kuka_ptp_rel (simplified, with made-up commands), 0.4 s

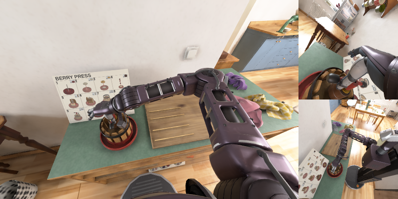R joints 90 24 -96 120 55 -36 40, 393 141 1003, 8 30 -95, 27 91 31, 81, tips 9 -12 102, 20 89 104, 5 89 105, -8 33 55, -18 33 50. Torso joints 664. Base. Camera 129 -18 1384, 67 -13 -74, -19 -98 0

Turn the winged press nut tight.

PTP_REL {A1 2.51, A2 -7.80, A3 -2.86, A4 -17.73, A5 13.60, A6 7.85, A7 -13.38}
SET_thumb({thumb_x 1.0, thumb_y 2.3, thumb_z 0.4})
